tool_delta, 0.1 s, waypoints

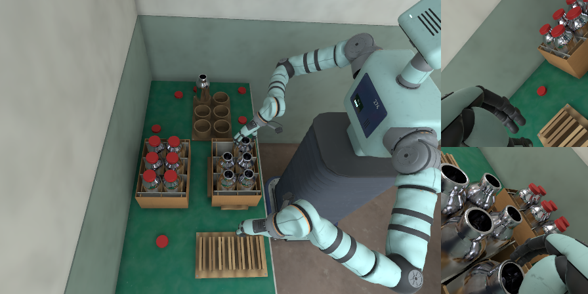R 160 895 608, 0 100 1, -94 0 -33, 60, tips 13 3 104, 20 76 105, 6 76 105. L 132 775 195, 0 100 -1, 100 0 3, 16, tips 12 -26 105, 20 -54 105, 5 -54 106. Base. Camera 1086, 5 84 54, 100 -6 0

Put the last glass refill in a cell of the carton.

R500500499500501500501t500499500i500499500m500500500 L501500500500500500499t500500500i500500500m500500500 B499499500
